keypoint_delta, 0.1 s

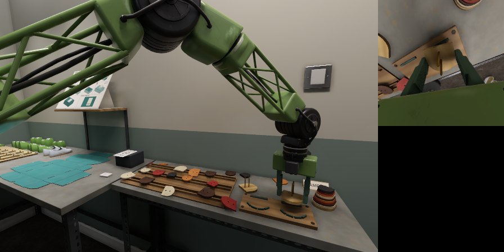R 322 307 504, 0 100 0, 76 0 -65, 61. Base. Camera 357, 0 14 99, 100 2 0

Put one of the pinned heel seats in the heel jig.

R497498491499500480501500519 B500500500
